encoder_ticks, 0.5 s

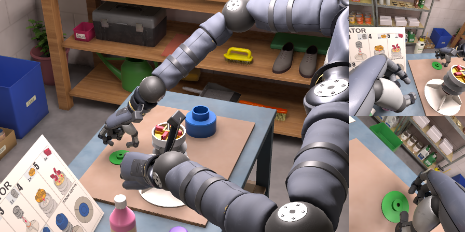R joints 82 13 -120 62 57 -36 70, 678 -65 49, 0 0 -100, 99 15 0, 23, tips 17 21 106, 17 73 107, 6 43 74, -10 40 66, -22 39 60. L joints 70 92 -87 128 87 -21 51, 442 246 260, 3 -71 -70, -100 -5 0, 8, tips 15 -30 124, 16 -64 125, 6 -43 74, -10 -40 66, -22 -39 59. Torso joints 707. Base. Camera 17 1151 1040, 31 -78 -54, -94 -35 -4
2978,2197,678,2758,2691,1644,2845,23,17,21,106,17,73,107,6,43,74,-10,40,66,-22,39,60,2848,3093,1063,3505,3038,1804,2633,8,15,-30,124,16,-64,125,6,-43,74,-10,-40,66,-22,-39,59,707,0,0,2048

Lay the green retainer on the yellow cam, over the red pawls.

2912,2180,716,2693,2654,1658,2824,22,17,21,106,17,73,107,6,43,74,-10,40,66,-21,39,60,2847,3093,1062,3504,3038,1805,2631,9,15,-30,124,15,-64,125,6,-43,74,-10,-40,65,-21,-39,59,708,0,0,2048
